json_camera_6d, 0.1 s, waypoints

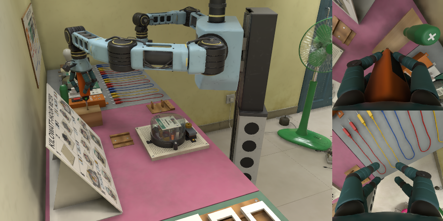R -121 -253 1493, 2 89 45, 19 -44 88, 32, tips 19 -24 131, 19 24 131, -19 24 131, -19 -24 131. L -344 -92 1182, 2 90 45, -90 -18 40, 19, tips 19 17 130, 19 -18 130, -19 -17 130, -19 17 130. Base. Camera 612, -1 -89 -45
{"right": {"position": [-0.121, -0.253, 1.493], "rotation": [-0.982, -0.070, 0.178, 0.191, -0.441, 0.877], "gripper": 0.032, "thumb": [0.019, -0.024, 0.131], "index": [0.019, 0.024, 0.131], "middle": [-0.019, 0.024, 0.131], "ring": [-0.019, -0.024, 0.131]}, "left": {"position": [-0.344, -0.092, 1.182], "rotation": [-0.437, 0.408, -0.802, -0.899, -0.180, 0.399], "gripper": 0.019, "thumb": [0.019, 0.017, 0.130], "index": [0.019, -0.018, 0.130], "middle": [-0.019, -0.017, 0.130], "ring": [-0.019, 0.017, 0.130]}, "base": [0.000, 0.000, 0.000]}

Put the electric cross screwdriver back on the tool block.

{"right": {"position": [-0.120, -0.253, 1.493], "rotation": [-0.982, -0.072, 0.177, 0.191, -0.443, 0.876], "gripper": 0.032, "thumb": [0.019, -0.025, 0.131], "index": [0.019, 0.025, 0.131], "middle": [-0.019, 0.023, 0.131], "ring": [-0.019, -0.024, 0.131]}, "left": {"position": [-0.343, -0.077, 1.189], "rotation": [-0.429, 0.410, -0.805, -0.903, -0.177, 0.391], "gripper": 0.005, "thumb": [0.017, -0.010, 0.116], "index": [0.022, 0.025, 0.097], "middle": [-0.016, 0.025, 0.099], "ring": [-0.016, -0.026, 0.097]}, "base": [0.000, 0.000, 0.000]}
